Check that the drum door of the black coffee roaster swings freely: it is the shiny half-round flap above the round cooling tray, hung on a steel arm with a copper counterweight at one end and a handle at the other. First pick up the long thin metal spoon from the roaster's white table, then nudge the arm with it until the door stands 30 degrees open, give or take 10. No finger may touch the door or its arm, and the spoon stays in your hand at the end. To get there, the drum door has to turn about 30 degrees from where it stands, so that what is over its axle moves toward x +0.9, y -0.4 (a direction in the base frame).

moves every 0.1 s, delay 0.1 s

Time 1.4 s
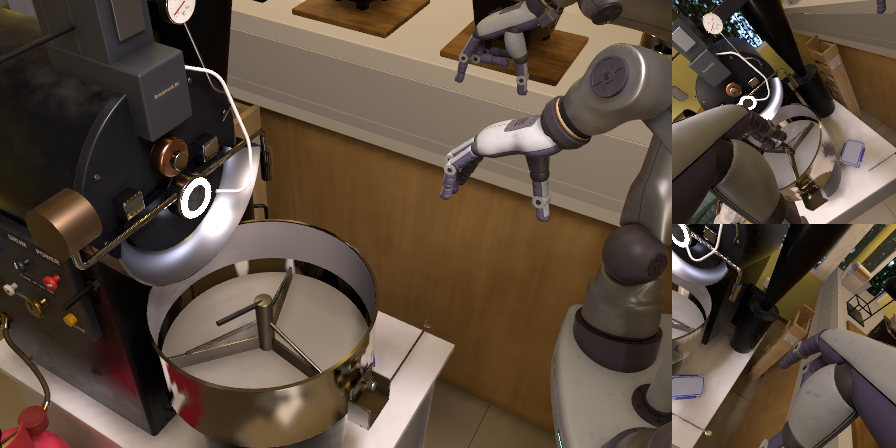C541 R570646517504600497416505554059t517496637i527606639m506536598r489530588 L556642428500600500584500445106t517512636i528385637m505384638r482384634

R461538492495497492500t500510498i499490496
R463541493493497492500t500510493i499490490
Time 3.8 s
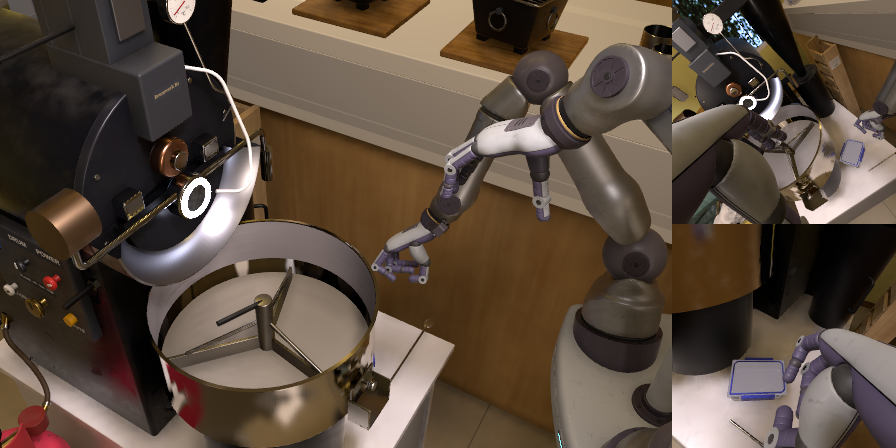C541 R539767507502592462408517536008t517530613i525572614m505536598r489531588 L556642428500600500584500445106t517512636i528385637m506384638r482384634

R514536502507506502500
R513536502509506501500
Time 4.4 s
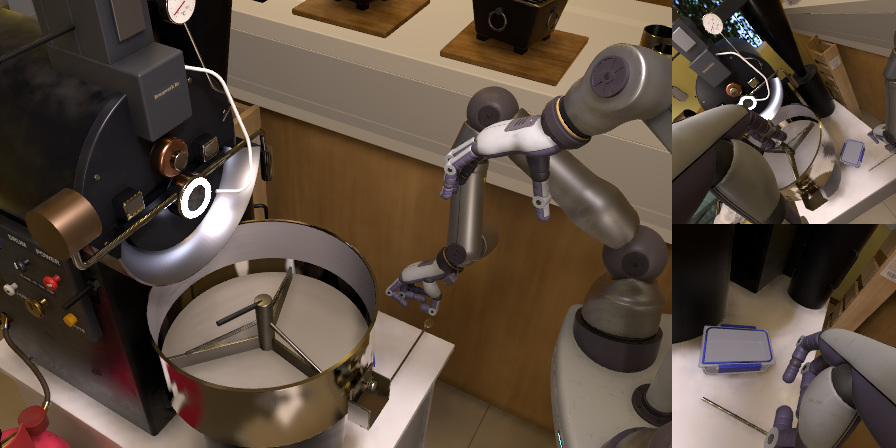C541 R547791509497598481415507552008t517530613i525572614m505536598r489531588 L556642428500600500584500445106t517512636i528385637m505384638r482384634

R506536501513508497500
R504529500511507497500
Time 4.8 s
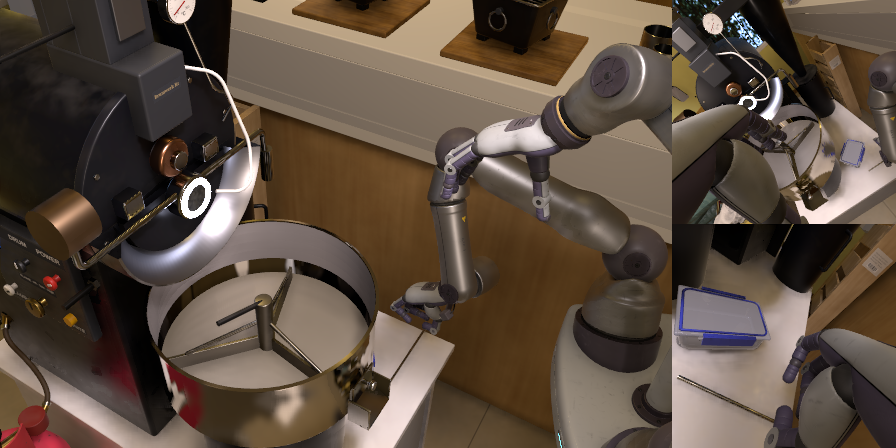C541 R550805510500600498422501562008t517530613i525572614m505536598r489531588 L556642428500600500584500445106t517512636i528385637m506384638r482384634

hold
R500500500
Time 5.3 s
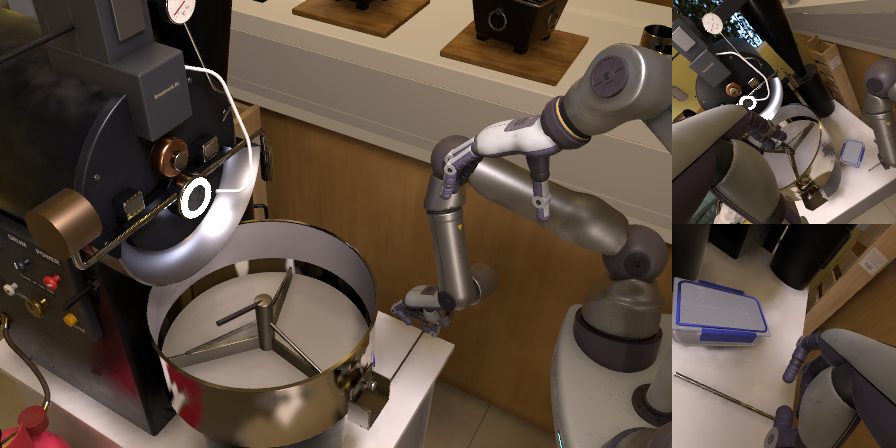C541 R550806510500600500423500563008t517530613i525572614m505536598r489531588 L556642428500600500584500445106t517512636i528385637m505384638r482384634

R501524503
R500528503
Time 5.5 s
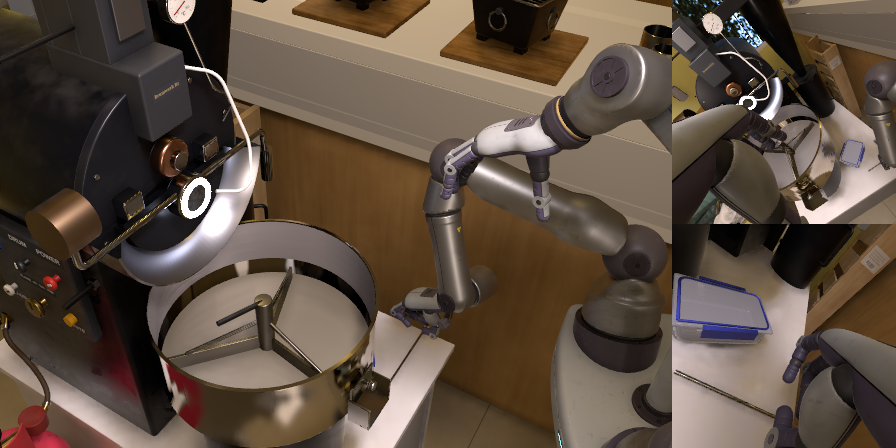C541 R550809510500600500423500563008t517530613i525572614m506536598r489531588 L556642428500600500584500445106t517512636i528385637m506384638r482384634

R500528503
R500523502
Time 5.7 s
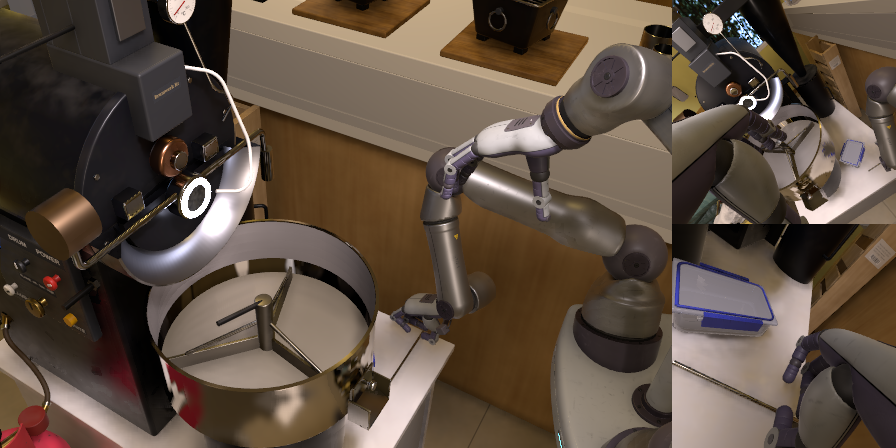C541 R550815511500600500423500563008t517530613i525572614m505536598r489531588 L556642428500600500584500445106t517512636i528385637m506384638r482384634

R501518501
R500515500
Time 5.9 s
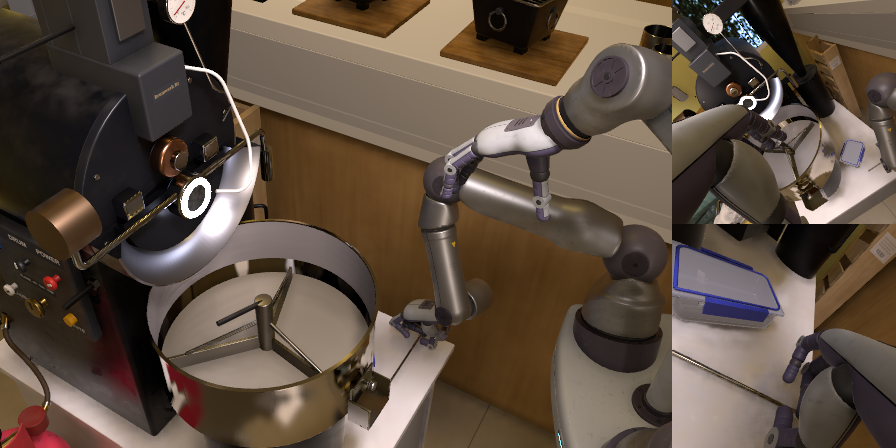C541 R550820512500600500423500563008t517530613i525572614m505536598r489531588 L556642428500600500584500445106t517512636i528385637m505384638r482384634

R500513500
R500512501
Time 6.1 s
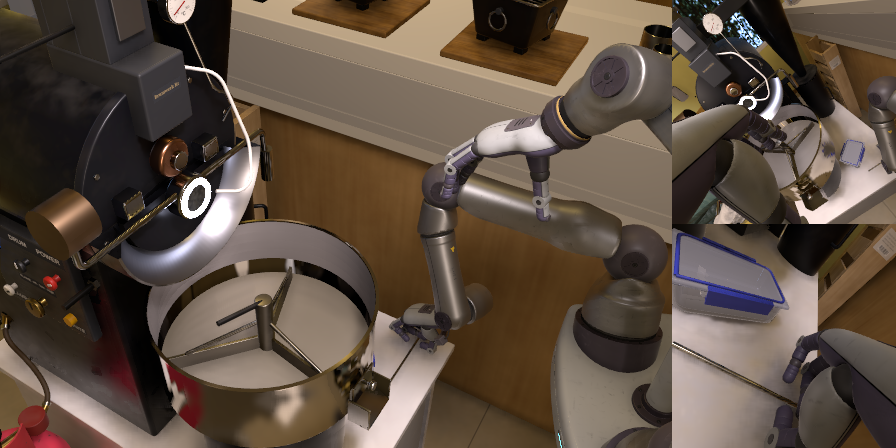C541 R550824512500600500423500563008t517530613i525572614m506536598r489531588 L556642428500600500584500445106t517512636i528385637m505384638r482384634

R500509500
hold
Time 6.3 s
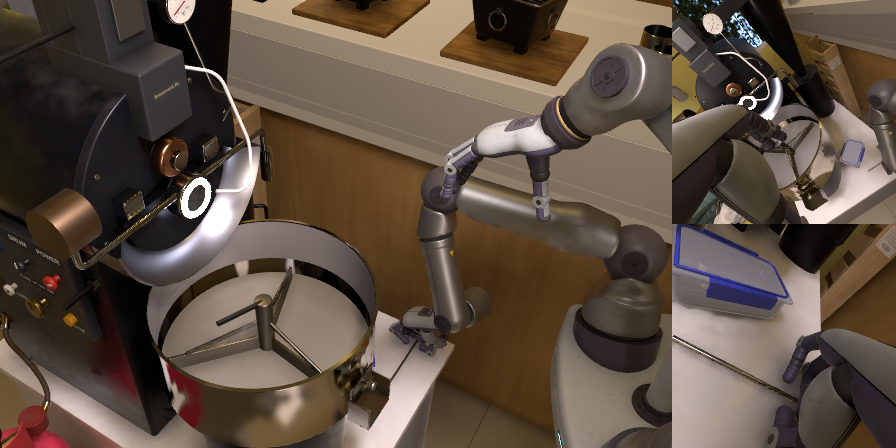C541 R550826512500600500423500563008t517530612i525571613m505536598r489531588 L556642428500600500584500445106t517512636i528385637m505384638r482384634

Ri500501502
hold
Rt500500502i500502503
Rt500504501i500497502
hold
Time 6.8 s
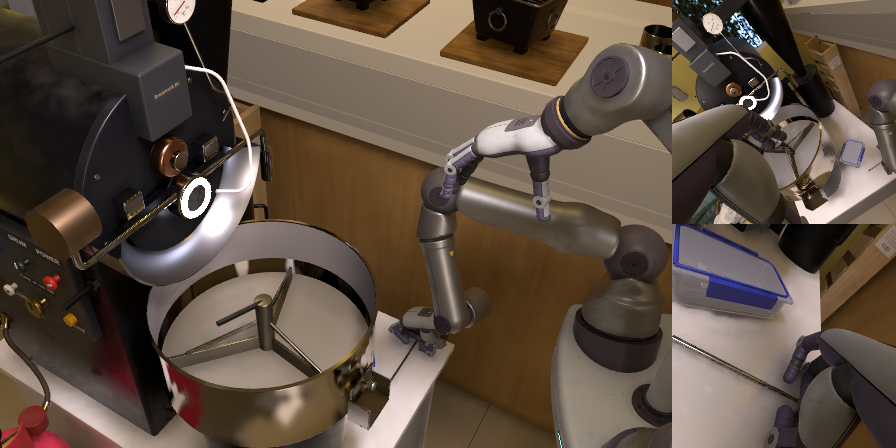C541 R550826512500600500423500564008t517530612i525571613m505536598r489531588 L556642428500600500584500445106t517512636i528385637m506384638r482384634

Rt500505500i499496501
Ri500497502
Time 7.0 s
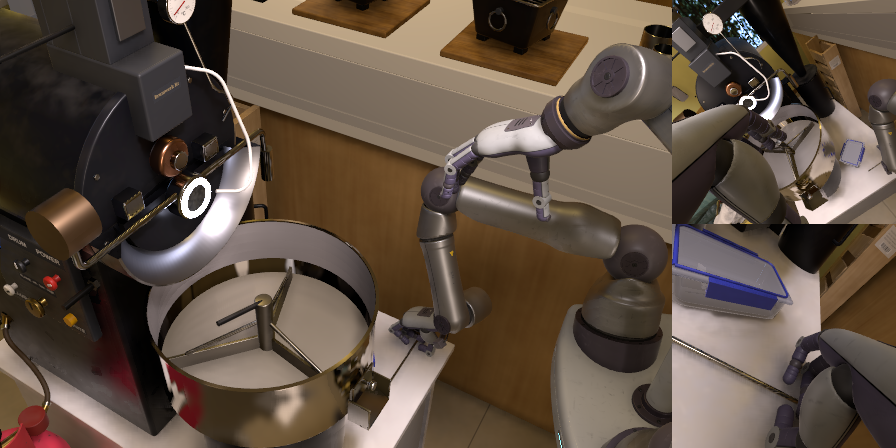C541 R550826512500600500423500564005t517532612i525569613m506536598r489531588 L556642428500600500584500445106t517512636i528385637m505384638r482384634

Ri500497502
Rt501503501i500497502
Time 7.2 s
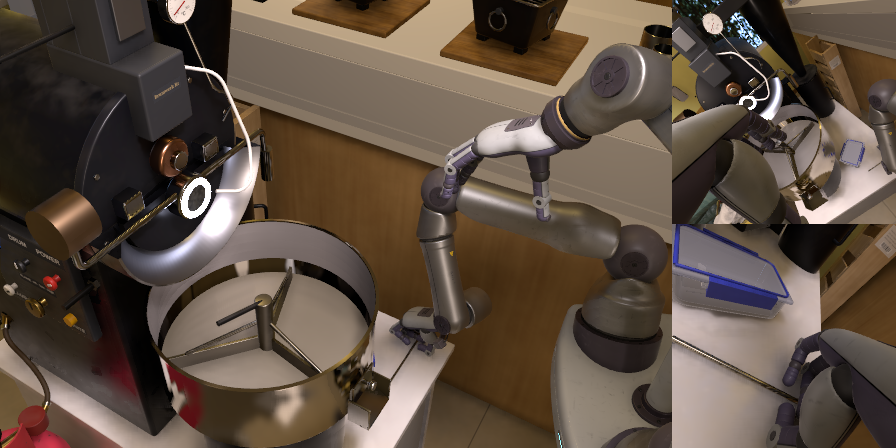C541 R550826512500600500423500564001t517534612i525566612m505536598r489531588 L556642428500600500584500445106t517512636i528385637m505384638r482384634

Rt501503501i500497502
Rt501503501i500497502
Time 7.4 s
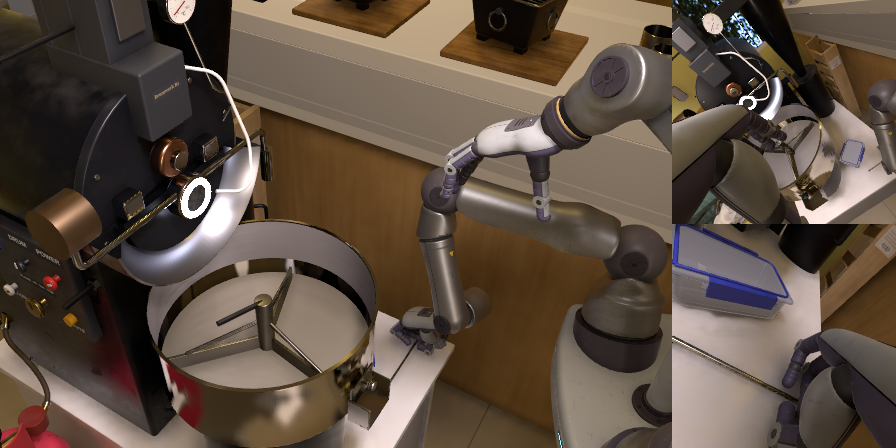C541 R550826512500600500423500564000t517535612i524565612m505536598r489531588 L556642428500600500584500445106t517512636i528385637m506384638r482384634

Rt501503501i500497502
Rt501503501i500497502
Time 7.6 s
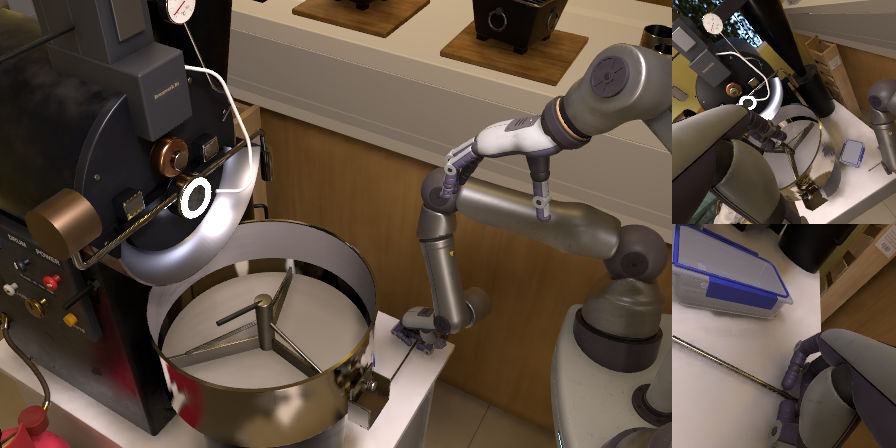C541 R550826512500600500423500564000t517537612i524562612m506536598r489531588 L556642428500600500584500445106t517512636i528385637m506384638r482384634

Rt500504501i499497502
Rt500504501i499497502
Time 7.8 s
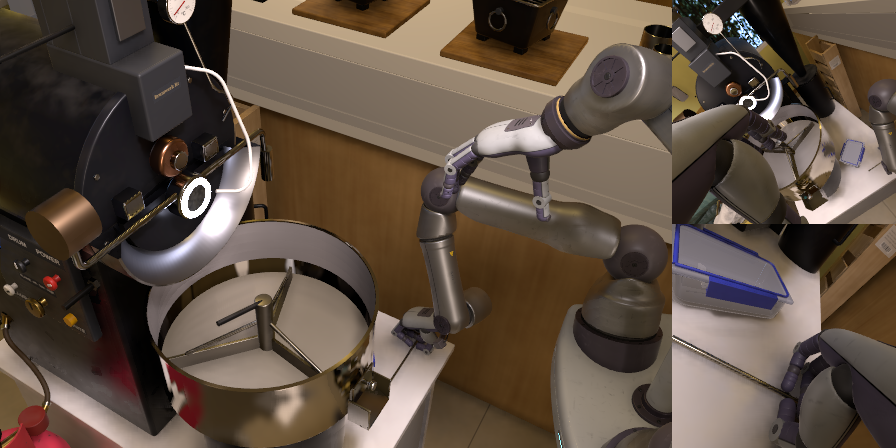C541 R550826512500600500423500564000t517538612i524560612m505536598r489531588 L556642428500600500584500445106t517512636i528385637m505384638r482384634

Rt500504501i500497502
Rt501500500i500501500
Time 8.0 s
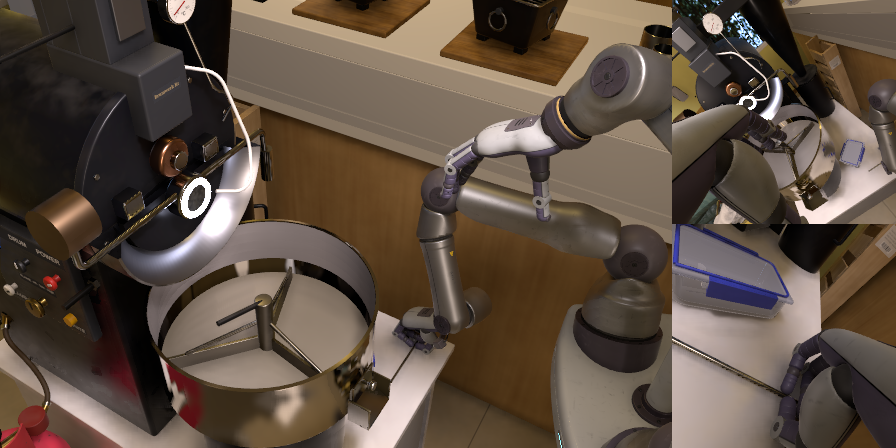C541 R550826512500600500423500564000t517540612i524557613m505536598r489531588 L556642428500600500584500445106t517512636i528385637m506384638r482384634

Rt501503498i500498498m500498496r500499496
Rt501507496i499495496m500498495r500498495
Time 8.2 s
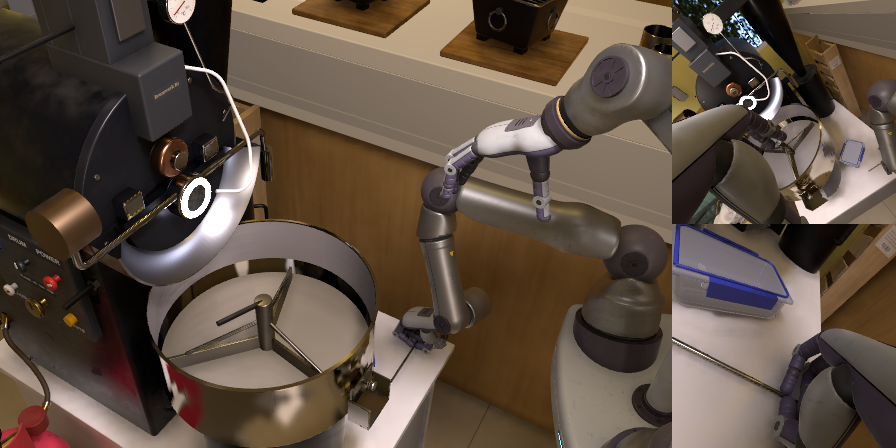C541 R550826512500600500423500564000t517540612i524557613m505536598r489531588 L556642428500600500584500445106t517512636i528385637m506384638r482384634

Rm500498495r500498495
Rt501507497i499493497m500498495r500499495
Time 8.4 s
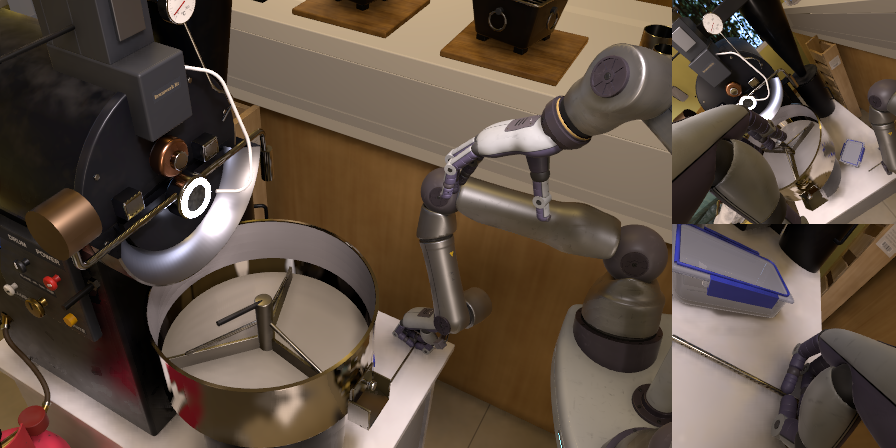C541 R550826512500600500423500563000t517542611i524557612m506535595r489530585 L556642428500600500584500445106t517512636i528385637m506384638r482384634

R500502501m500498495r500499495
R500499501m500498495r500499495
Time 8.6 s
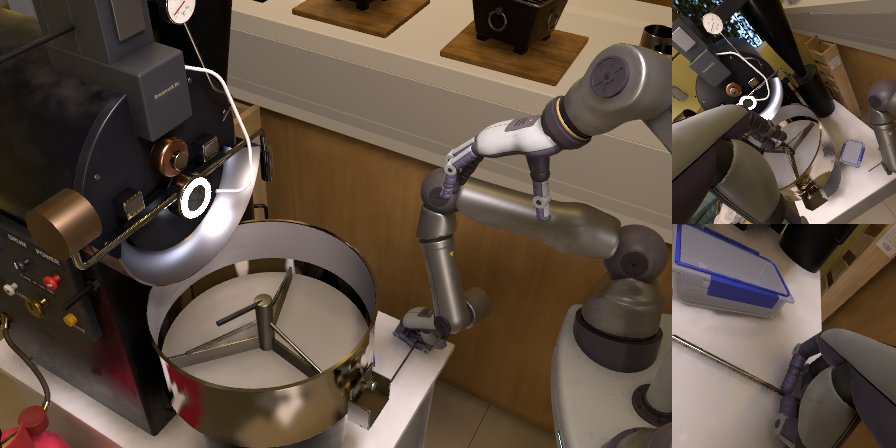C541 R550826512500600500423500563000t517542611i524557612m506534592r489529582 L556642428500600500584500445106t517512636i528385637m505384638r482384634

R500496501m500499495r500499495
R500493500m500499495r500499495
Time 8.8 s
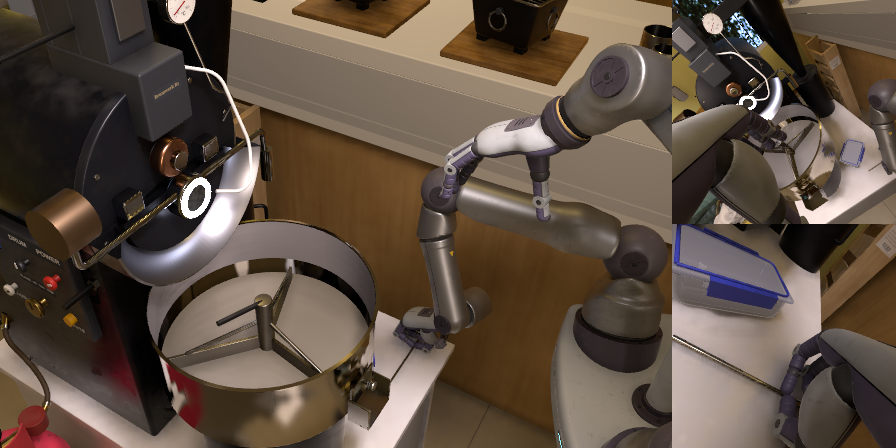C541 R550826512500600500423500563000t517542613i524557613m505533589r489528579 L556642428500600500584500445106t517512636i528385637m506384638r482384634

R499489500t501507495m500499495r500499495
R499487500m500499495r500500495
